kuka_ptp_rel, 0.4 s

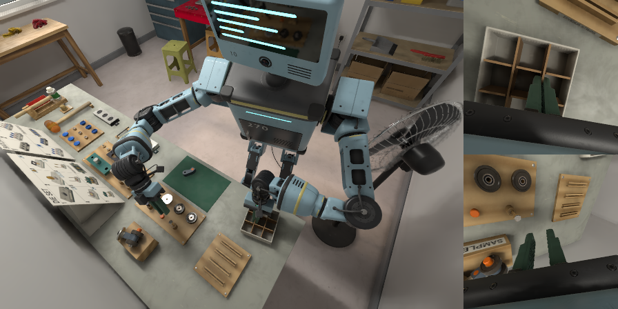R joints 81 55 -49 97 -89 77 -150, 551 -264 180, 22 50 -84, -13 87 48, 20. L joints 93 23 -98 119 46 -89 -81, 409 49 37, 36 0 -93, 0 -100 0, 2. Torso joints 440. Base. Camera 701 126 902, -53 -28 -80, -39 92 -7

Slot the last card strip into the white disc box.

L: PTP_REL {A1 -0.21, A2 -0.14, A3 -0.05, A4 -0.24, A5 -0.18, A6 -0.12, A7 0.42}
L: GRIP(20.0)
